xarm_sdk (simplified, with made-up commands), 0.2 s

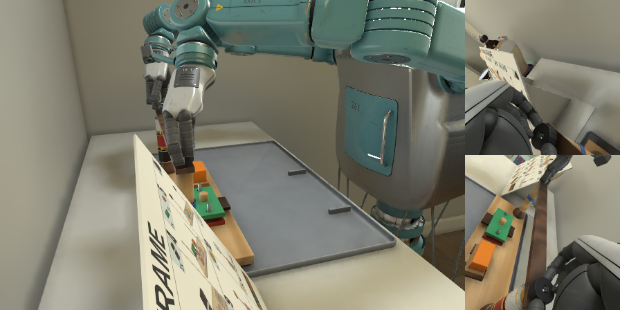R 653 -107 189, 0 0 -100, 37 93 0, 15, tips 17 26 107, 17 68 108, 6 44 74. L 650 233 192, 1 1 -100, -30 -95 -1, 14, tips 18 -26 107, 17 -67 108, 6 -43 74. Base. Camera 708 698 384, -26 -89 -37, -96 28 -1
right.set_servo_cartesian([653.3, -107.4, 188.9, -180.0, 0.1, 158.1])
right.set_gripper_position(129)
right.move_thumb(17.0, 26.2, 107.0)
right.move_index(17.1, 67.7, 108.0)
right.move_middle(6.5, 43.9, 73.9)
left.set_servo_cartesian([649.7, 233.4, 191.9, -179.5, -0.2, -17.6])
left.set_gripper_position(123)
left.move_thumb(17.5, -26.5, 106.6)
left.move_index(17.5, -67.5, 107.9)
left.move_middle(6.0, -43.2, 74.0)
base.move(0.0, 0.0, 0.0)

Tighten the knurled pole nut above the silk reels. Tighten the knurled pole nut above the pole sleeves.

right.set_servo_cartesian([653.3, -107.1, 190.0, -180.0, 0.1, 143.3])
right.set_gripper_position(92)
right.move_thumb(17.1, 27.9, 106.5)
right.move_index(17.2, 65.1, 107.9)
right.move_middle(6.5, 43.6, 73.7)
left.set_servo_cartesian([650.2, 233.8, 192.1, -179.5, -0.1, -32.5])
left.set_gripper_position(86)
left.move_thumb(17.1, -28.3, 106.2)
left.move_index(17.5, -65.0, 108.1)
left.move_middle(6.0, -43.2, 74.2)
base.move(0.0, 0.2, 0.0)
